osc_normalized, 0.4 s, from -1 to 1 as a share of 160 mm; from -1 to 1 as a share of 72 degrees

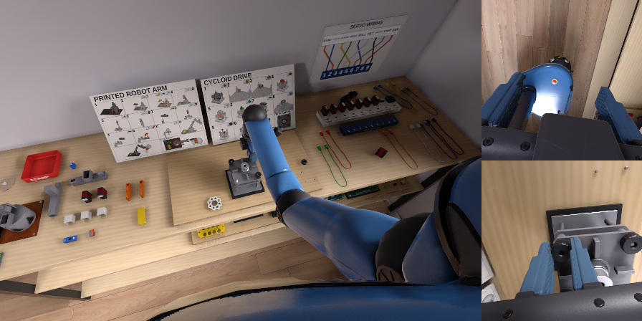R 595 -195 986, 0 0 -100, -100 -9 0, 24. L 103 548 1012, 0 1 -100, 100 -8 0, 94. Base. Head -15 57. Camera 98 -18 1758, 53 -14 -84, -26 -97 0

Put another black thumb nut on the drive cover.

[0.000, -0.005, -0.002, 0.004, 0.003, -0.715, 0.99, 0.000, 0.000, 0.000, 0.000, 0.000, 0.000, -1.00, 0.000, 0.000, 0.000, 0.000, 0.000]
